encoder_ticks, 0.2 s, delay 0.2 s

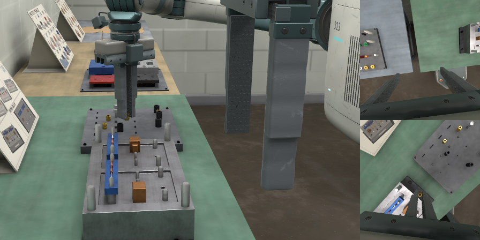R joints 94 43 -86 114 -85 95 -53, 548 -201 105, 0 -1 -100, -83 -56 0, 12. L joints 127 76 -97 108 -72 115 -145, 446 504 278, 0 0 -100, 0 -100 0, 128. Torso joints 664. Base. Camera 570 937 435, -12 -95 -29, -99 12 1
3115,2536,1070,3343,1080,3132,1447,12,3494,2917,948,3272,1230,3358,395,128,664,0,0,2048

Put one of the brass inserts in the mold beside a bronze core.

3127,2428,1057,3332,1091,3109,1768,0,3495,2918,949,3272,1230,3358,395,128,664,0,0,2048
